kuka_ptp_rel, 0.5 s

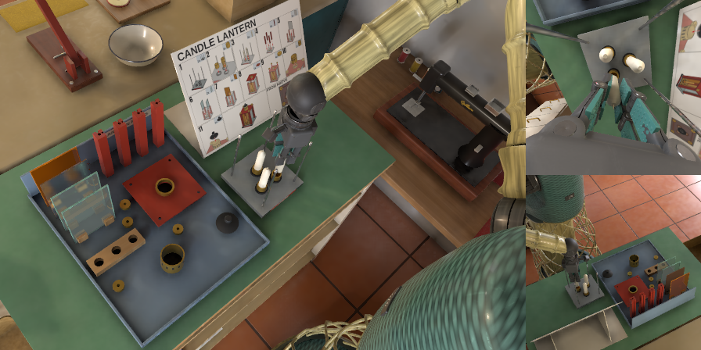R joints 132 45 32 130 -82 -54 16, 561 -233 132, 0 0 -100, 78 -62 0, 16. Torso joints 724. Base. Camera 356 394 1056, 19 -50 -85, -79 -59 17

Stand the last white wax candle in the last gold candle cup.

PTP_REL {A1 -0.55, A2 -0.24, A3 -0.36, A4 -0.12, A5 -0.65, A6 0.61, A7 0.31}
GRIP(10.1)
SET_base({forward -0.1, left 0.0, turn_left -0.05})
